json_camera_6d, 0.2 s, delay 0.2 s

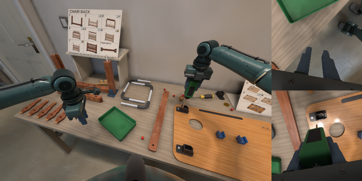R 303 -16 579, 1 76 65, 96 18 -22, 42. L -229 128 475, 0 77 64, 24 62 -75, 23. Base. Head 0 40. Camera 593, 0 -77 -64
{"right": {"position": [0.303, -0.016, 0.579], "rotation": [0.286, -0.621, 0.730, 0.958, 0.179, -0.224], "gripper": 0.042}, "left": {"position": [-0.229, 0.128, 0.475], "rotation": [0.972, -0.152, 0.180, 0.235, 0.621, -0.748], "gripper": 0.023}, "base": [0.000, 0.000, 0.000], "head": [0.000, 0.699]}

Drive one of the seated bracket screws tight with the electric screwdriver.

{"right": {"position": [0.300, -0.017, 0.587], "rotation": [0.287, -0.624, 0.727, 0.958, 0.181, -0.223], "gripper": 0.032}, "left": {"position": [-0.229, 0.128, 0.475], "rotation": [0.972, -0.152, 0.179, 0.235, 0.621, -0.747], "gripper": 0.023}, "base": [0.000, 0.000, 0.000], "head": [0.000, 0.699]}
